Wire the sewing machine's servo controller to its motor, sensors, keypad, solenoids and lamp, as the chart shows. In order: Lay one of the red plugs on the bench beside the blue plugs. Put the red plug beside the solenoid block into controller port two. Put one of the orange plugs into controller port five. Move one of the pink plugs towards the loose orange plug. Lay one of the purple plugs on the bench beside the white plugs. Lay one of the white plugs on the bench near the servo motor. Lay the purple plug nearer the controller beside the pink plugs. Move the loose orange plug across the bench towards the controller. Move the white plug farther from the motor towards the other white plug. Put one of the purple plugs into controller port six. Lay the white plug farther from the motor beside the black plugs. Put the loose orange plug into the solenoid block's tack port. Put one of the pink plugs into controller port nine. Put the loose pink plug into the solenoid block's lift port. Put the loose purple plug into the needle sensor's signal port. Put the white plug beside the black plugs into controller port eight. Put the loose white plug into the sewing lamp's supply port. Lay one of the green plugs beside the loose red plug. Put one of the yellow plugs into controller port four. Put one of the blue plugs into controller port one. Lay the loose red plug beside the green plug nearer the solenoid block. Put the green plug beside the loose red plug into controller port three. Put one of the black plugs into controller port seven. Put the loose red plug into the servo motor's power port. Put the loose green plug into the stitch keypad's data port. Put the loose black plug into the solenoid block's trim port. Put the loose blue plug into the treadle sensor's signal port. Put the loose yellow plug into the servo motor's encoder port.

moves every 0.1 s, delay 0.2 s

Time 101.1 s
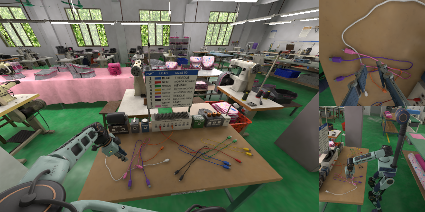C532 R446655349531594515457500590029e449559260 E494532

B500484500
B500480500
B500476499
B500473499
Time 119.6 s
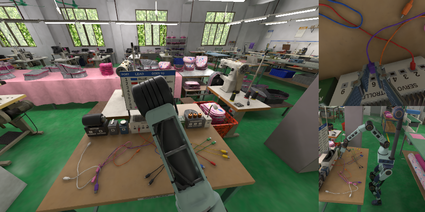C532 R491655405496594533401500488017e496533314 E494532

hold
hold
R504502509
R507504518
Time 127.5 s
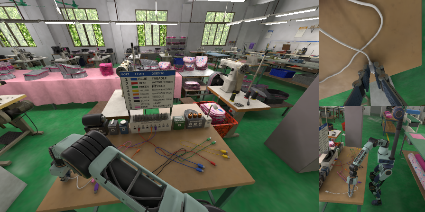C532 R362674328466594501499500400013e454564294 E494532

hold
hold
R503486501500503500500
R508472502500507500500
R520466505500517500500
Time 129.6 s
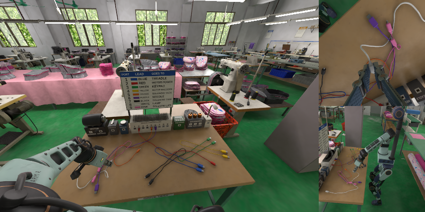C532 R430651335510594532405499531013e464537251 E494532

R533518502500530499500
R529518502500529499500
R526518502500528500500
R526517502500528500500
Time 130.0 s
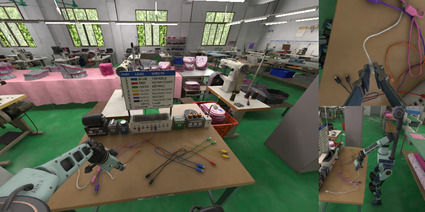C532 R447659335525594524430500571013e457545249 E494532

R524517502500526500500
R519517502500520500500
R511516501499513500500
R505515500500506500500
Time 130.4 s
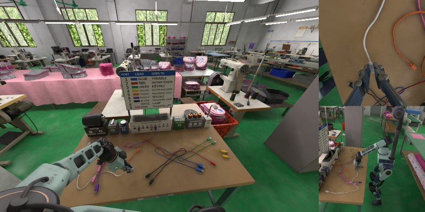C532 R457667336532594513464500593013e452552255 E494532

R502514500
R500509500
hold
hold
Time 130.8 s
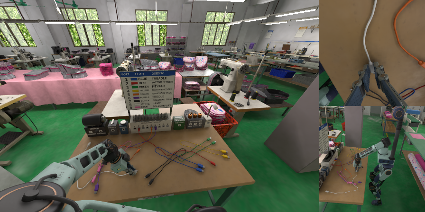C532 R459673336533594510471500596013e450557258 E494532

hold
R500500499500500500510
R500500500500500500508
hold
R500500500
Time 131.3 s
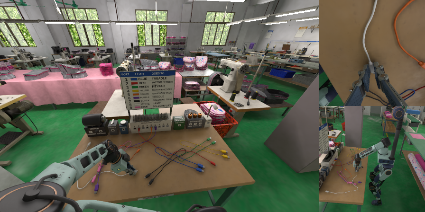C532 R459674336533594510471500596013e450557258 E494532

R498493498e501499495
R493480494e504492489
R490468499500496500509e508485490
R490462511500491500500e510481497
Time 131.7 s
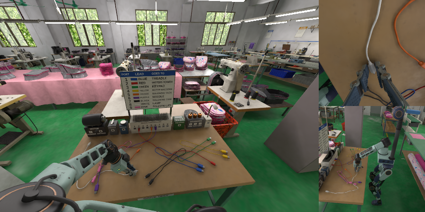C532 R459672336533594510471500596021e450557258 E494532

R494467529499483500500e509483510
R499478549499475500500e508486526
R503489562500471499500e508490538
R504496564500470500500e509492543
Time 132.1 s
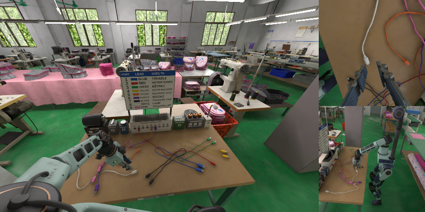C532 R455658341531594514458500591030e454550257 E494532

R503501555501474500500e509494539
R503505542501480500500e508497532
R501505525501487501500e505499519
R500502510e503499507
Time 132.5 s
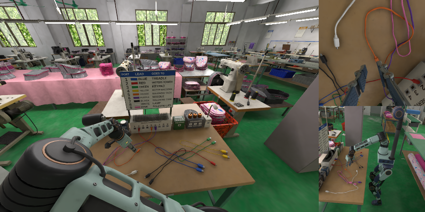C532 R456656368522594526422501563030e458546277 E494532

hold
hold
hold
R504516501500499500500
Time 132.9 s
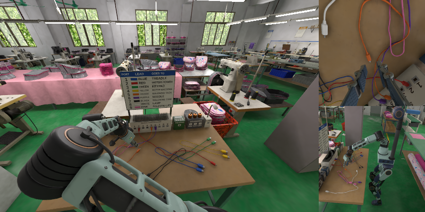C532 R457656373519594528418500557030e459546279 E494532

R508530501
R508534501500499499500
R505528500500499500500
R502523499
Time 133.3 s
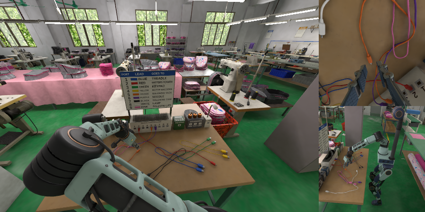C532 R459665373519594528417500556030e457550282 E494532

R501519500
R500511500
hold
hold
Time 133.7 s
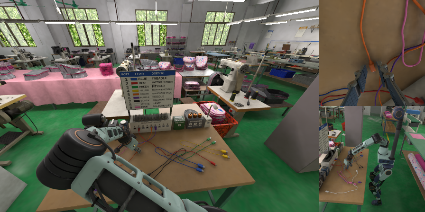C532 R459674373519594528417500555030e456554285 E494532

R500501499
R500500499500500500470
hold
hold
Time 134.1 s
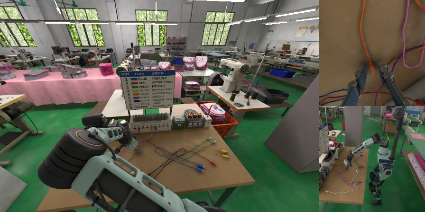C532 R459674373519594528417500555030e456554285 E494532

hold
hold
hold
hold
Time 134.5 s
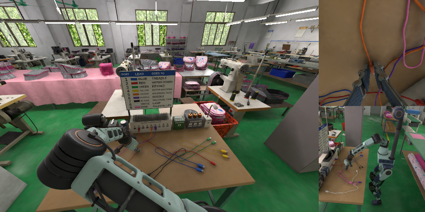C532 R459674373519594528417500555013e456553285 E494532

hold
R501484501500499500500
R505468503500497500500
R517456506500491500500
R531451510500486500500
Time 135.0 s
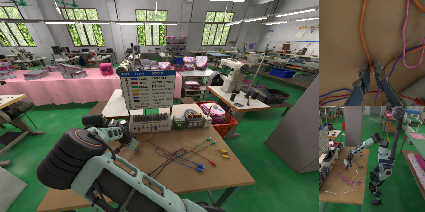C532 R460669373518594529416500554013e458549284 E494532

R544459513500485500500
R555470516500486499500
R562484517500488499500
R566493516499491499500e542480525
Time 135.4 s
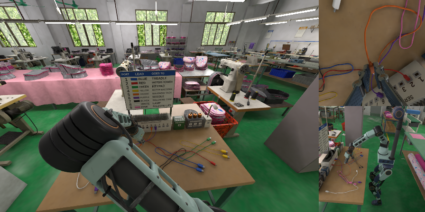C532 R472653377513594532408499539013e471534285 E494532

R567499516499492499500e542485527
R566500515500493500500e546488527
R566500516500493500500
R566499515500492500500
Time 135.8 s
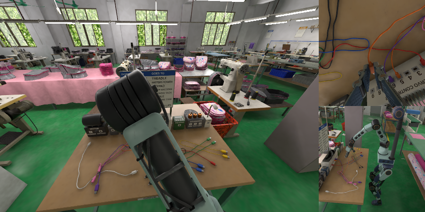C532 R499648384508594533403500524013e490524296 E494532

R567499516500492500500
R567499516501492500500
R566500515500492500500
R567500516500492500500
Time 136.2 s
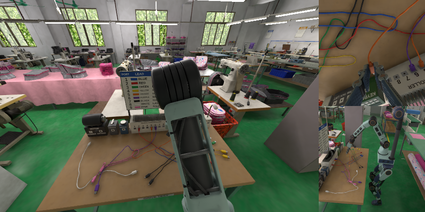C532 R531648392504594534401500511013e517521308 E494532

R566501516500492500500e543510516
R565501518501493500500e540513516
R560504524501493500500
R552508530501493499500
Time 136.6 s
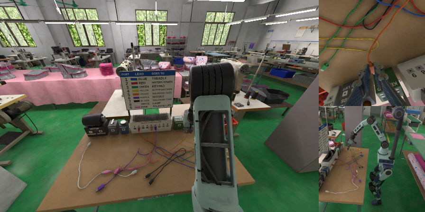C532 R559648399499594533400500499013e537525316 E494532

R541513533501494499500
R530516533501496499500
R516518527501498500500
R505517519
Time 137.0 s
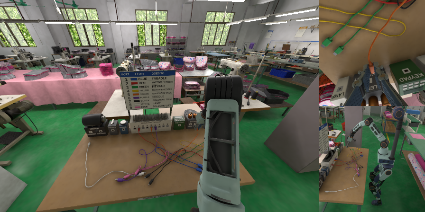C532 R579652410496594533400500490013e547535324 E494532

R500510510
hold
hold
hold
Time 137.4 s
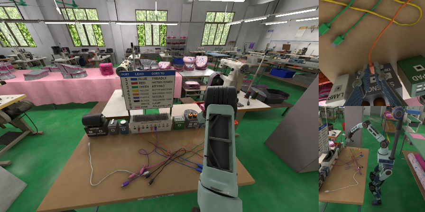C532 R583658419496594534401500488013e551544331 E494532

R502503510
R504505519
R503506519
R501505514
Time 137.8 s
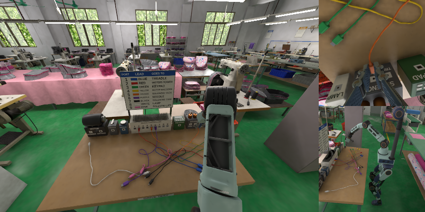C532 R584658421496594534401500488013e552545332 E494532

R500503510
R499502509
R499501510
R498501512
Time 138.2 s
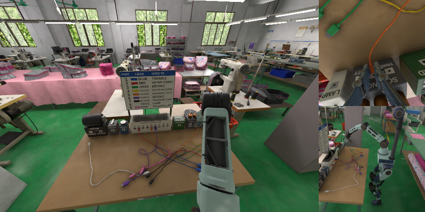C532 R584661427496594534401500488013e552552336 E494532

R498501513
R498502514
R498502512
R498502510503500500500
